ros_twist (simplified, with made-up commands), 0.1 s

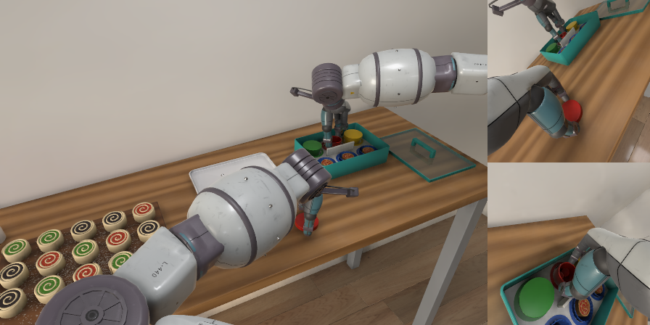R 862 -167 53, -8 1 -100, 44 -90 -4, 29, tips 22 24 153, 22 92 155, 9 55 85. L 636 97 20, 0 -1 -100, -82 58 0, 36, tips 22 -19 154, 21 -95 155, 9 -54 91. Camera 103 528 676, 73 -36 -58, -47 -88 -5

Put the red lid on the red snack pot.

right_twist: {linear: {x: -0.003, y: 0.002, z: -0.006}, angular: {x: 0.03, y: -0.13, z: 0.00}}
right_gripper: {position: 0.014}
right_thumb: {thumb_x: 0.000, thumb_y: 0.000, thumb_z: 0.000}
right_index: {index_x: 0.000, index_y: 0.000, index_z: 0.000}
right_middle: {middle_x: 0.000, middle_y: 0.000, middle_z: 0.000}
left_twist: {linear: {x: 0.000, y: 0.000, z: 0.000}, angular: {x: 0.00, y: 0.00, z: 0.00}}
left_gripper: {position: 0.034}
left_thumb: {thumb_x: 0.000, thumb_y: 0.000, thumb_z: 0.000}
left_index: {index_x: 0.000, index_y: 0.000, index_z: 0.000}
left_middle: {middle_x: 0.000, middle_y: 0.000, middle_z: 0.000}
